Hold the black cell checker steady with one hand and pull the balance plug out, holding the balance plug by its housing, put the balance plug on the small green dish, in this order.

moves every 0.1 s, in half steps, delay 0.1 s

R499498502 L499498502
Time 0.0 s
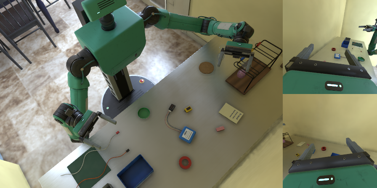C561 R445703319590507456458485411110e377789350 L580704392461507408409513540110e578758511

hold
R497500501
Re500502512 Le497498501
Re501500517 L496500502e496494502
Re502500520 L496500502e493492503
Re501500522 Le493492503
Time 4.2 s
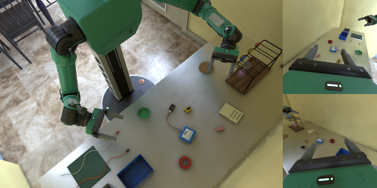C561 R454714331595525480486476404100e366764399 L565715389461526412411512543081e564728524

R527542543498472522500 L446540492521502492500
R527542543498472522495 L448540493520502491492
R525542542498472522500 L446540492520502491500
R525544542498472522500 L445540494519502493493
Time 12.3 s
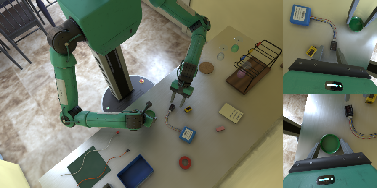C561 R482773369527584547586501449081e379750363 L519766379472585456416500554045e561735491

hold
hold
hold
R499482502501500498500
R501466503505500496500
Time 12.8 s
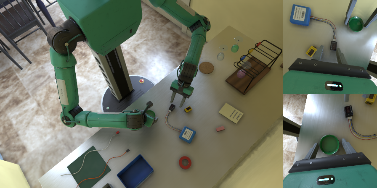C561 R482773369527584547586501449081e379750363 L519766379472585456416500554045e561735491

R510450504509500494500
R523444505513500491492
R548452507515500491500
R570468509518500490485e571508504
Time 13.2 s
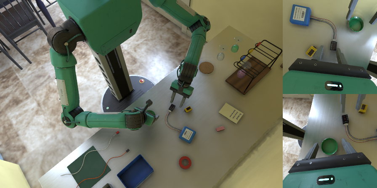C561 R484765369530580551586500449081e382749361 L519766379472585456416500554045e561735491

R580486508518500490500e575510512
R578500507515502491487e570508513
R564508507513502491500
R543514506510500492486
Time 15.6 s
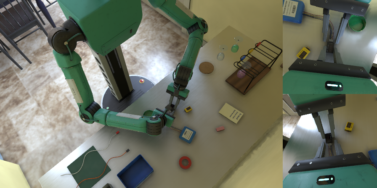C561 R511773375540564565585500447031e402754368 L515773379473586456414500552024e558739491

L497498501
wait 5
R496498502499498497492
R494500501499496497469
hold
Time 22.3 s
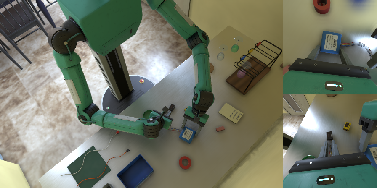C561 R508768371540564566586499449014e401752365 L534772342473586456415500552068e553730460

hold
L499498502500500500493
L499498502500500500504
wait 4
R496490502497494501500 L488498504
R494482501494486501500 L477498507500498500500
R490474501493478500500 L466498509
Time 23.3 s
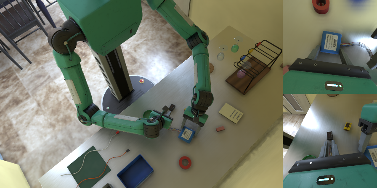C561 R508767371538565566587499452014e401752365 L533772342473586456415500552067e553731460

R486470500492472502500 L461498509500498500500
R479470499490470501500 L467498508500498500500
R473472497488470500500e511468464 L477498507500498500500
R466478498487468501500e500462455 L486498503
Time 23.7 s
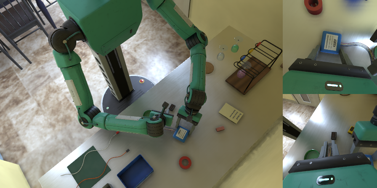C561 R504761370523570568596496471014e405747359 L526772344474586455414500550067e552732461

R463484495489468503500e496456450 L494498501500500500515
R461490494490468501500e492454452
R461494494490468501500e492456457
R460498496489468503500e492456460
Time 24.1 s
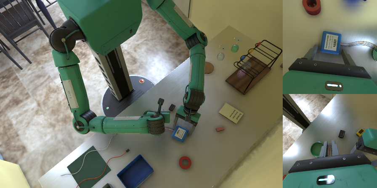C561 R497758369509575565600495492014e403738349 L525772344474586455413500550082e552733461

R461504494489468503500e493456462 L500494504
R464508494488468500500e494458465 L504478509
R464514496488468500500e496462469 L510458518
R467520496489470503500e500462474 L517438532
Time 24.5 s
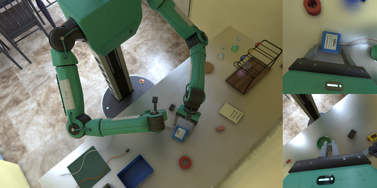C561 R488760368491582557598496520014e401729341 L525770345474586455413500550082e552732461

R473524497489470503500e507464478 L524428544
R482522498490474501500e510466480 L526436545
R488518500493480500500e512472484 L522452540
R494512498496486500500e511482490 L515468528
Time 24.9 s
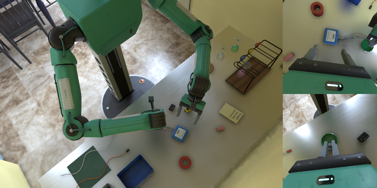C561 R483765367479585548591499541014e401721335 L531756353474585455413500550082e559728468

R496508500496492500500 L509482520
L504490509
hold
R499498502
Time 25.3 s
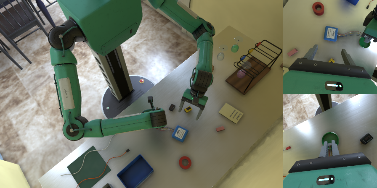C561 R482767367477587545589500545014e402719334 L532753357474586455413500550082e562727471

hold
R499500502
R500510504
R499518509500498500500
R500520507497498498500
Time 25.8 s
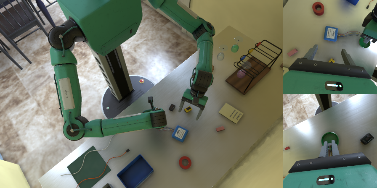C561 R482769367477586545589500546014e402719334 L532753357474586455413500550082e562727471

R500520504492500495500
R498514503483500489500
R499508502474500486500
R499504502471500486500
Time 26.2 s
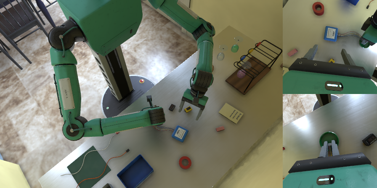C561 R483773368482591536589500546014e400720335 L533753357474586455413500550082e562727471

R498502503475500487500
R499500502484500492500
hold
hold
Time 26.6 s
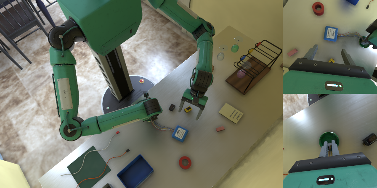C561 R482774368489597522589500546014e398719334 L532752357474586455413500550082e562727471

hold
hold
R499498502500500500510
R499498502500500500508
hold
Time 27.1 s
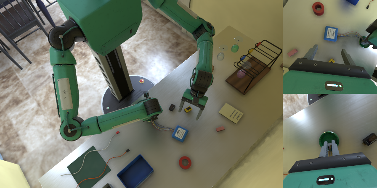C561 R482774368489597522589500546014e398719334 L532753357474586455413500550082e562727471

hold
R499494502
R499488502
R499476502
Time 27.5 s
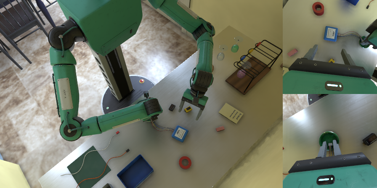C561 R482773368489597522589500546022e398719334 L532753357474586455413500550082e562727471

R500462500
R501446498
R503434495
R504432493
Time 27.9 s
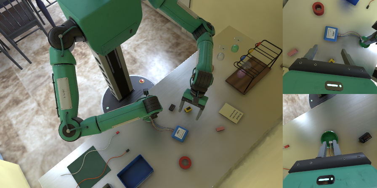C561 R483765368489597521589500546022e398716332 L532753357474586455413500550082e562727471

R504436493
R504448493e511460483
R503460495e509456482
R502474497
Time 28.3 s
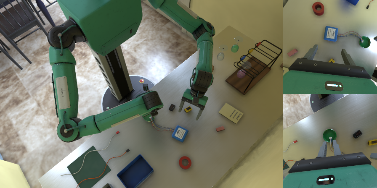C561 R484752366489597521589500546022e400709329 L532753357474586455413500550082e562727471

R500488500
hold
hold
hold
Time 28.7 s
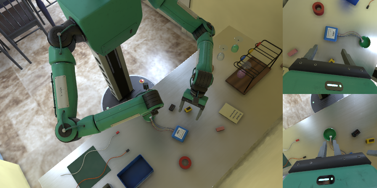C561 R484749365488597521589500546022e401705328 L532753357474586455413500550082e562727471

hold
hold
hold
hold
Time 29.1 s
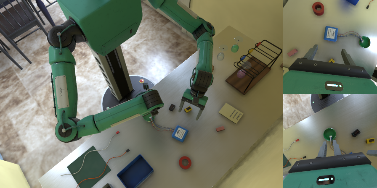C561 R484749365488597521589500546022e401705328 L532753357474586455413500550082e562727471

hold
hold
hold
hold
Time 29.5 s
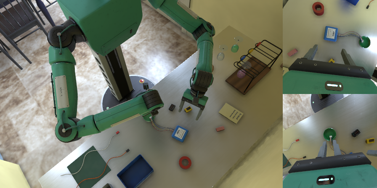C561 R484749365488597521589500546022e401705328 L532753357474586455413500550082e562727471

done
